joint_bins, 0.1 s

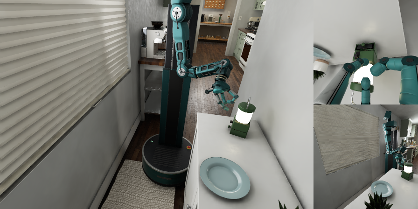R joints -66 6 111 -46 -106 -56, 345 324 995, 43 41 -81, -49 85 17, 9, tips 0 0 152, 17 10 112, -17 10 112. Torso joints 811. Camera 1219 80 1482, -85 -15 -51, -20 98 3

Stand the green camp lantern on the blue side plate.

116 128 126 111 130 120 16 128 128 128 128 128 128 128 128 128 128
